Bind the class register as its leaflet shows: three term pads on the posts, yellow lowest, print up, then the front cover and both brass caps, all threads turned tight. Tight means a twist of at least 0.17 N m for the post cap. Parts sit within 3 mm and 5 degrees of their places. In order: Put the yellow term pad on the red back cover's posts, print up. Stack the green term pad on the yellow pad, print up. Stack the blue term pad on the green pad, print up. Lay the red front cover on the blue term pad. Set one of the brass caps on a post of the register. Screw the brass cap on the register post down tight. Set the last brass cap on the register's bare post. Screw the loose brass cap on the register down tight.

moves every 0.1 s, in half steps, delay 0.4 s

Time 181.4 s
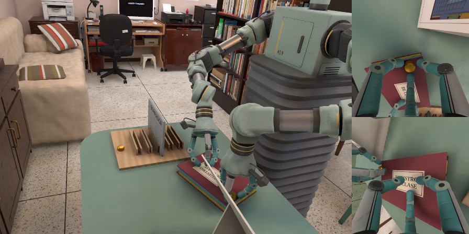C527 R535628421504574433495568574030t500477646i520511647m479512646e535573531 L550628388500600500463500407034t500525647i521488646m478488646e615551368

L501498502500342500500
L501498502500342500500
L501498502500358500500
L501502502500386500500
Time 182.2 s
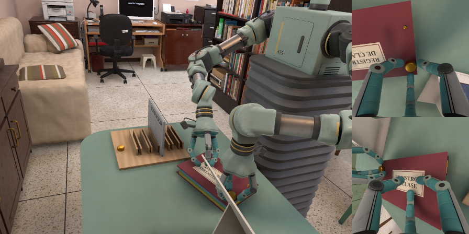C527 R535627421504574433495568574030t500477646i520512647m480512647e536573531 L550628388500600500595500469034t500525647i521488646m478488646e617560370

hold
hold
hold
Lt500492500i493504500m507503500
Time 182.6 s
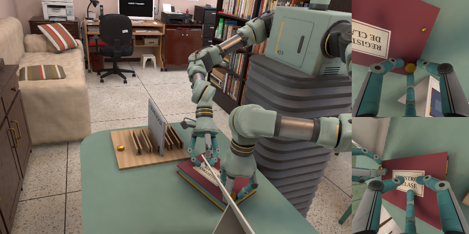C527 R535627421504574433495568574030t500477646i520512647m480512647e536573531 L550629388500600500600500494034t500525647i521488646m478488646e618561371

Rm496510503 Lt500489500i490506500m510505500
Lt500492500i493504500m508504500
Lt500497498i496502498m504502498
Ri503505501 Lt500494496i492505495m507504496
Lt500491494i488507492m510506493
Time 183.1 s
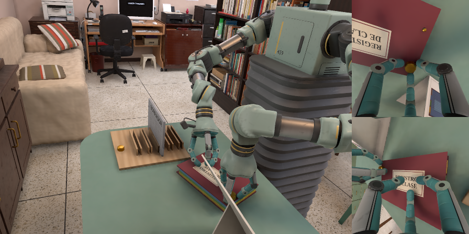C527 R535627421504574433495568574030t500477646i520512647m480512647e535573531 L550629388500600500600500494023t500519647i517490647m483490647e618561371

Ri502505501 L499496502500524500500
L501496502500566500500t500492496i489506494m509505495
L501494502500610500500i490506495
Rm495511503 L500494500500636500500t500495498i494504497m506502497
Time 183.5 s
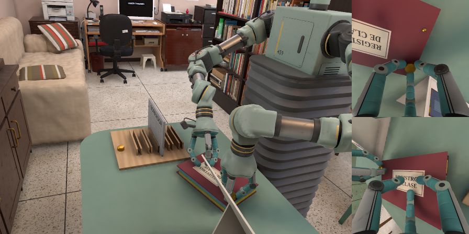C527 R535628421504574433495568574030t500477646i521511647m480511647e536573531 L550629388500600500600500494020t500518646i516491646m485491646e618561371

L500494500500648500500e486466494
L500496500500652500500t500494498i494505497m507502497
L500496500498654501500t500493497i492506496m509503496
Ri501504501 L501496502500654500500t500492497i491507495m510504496
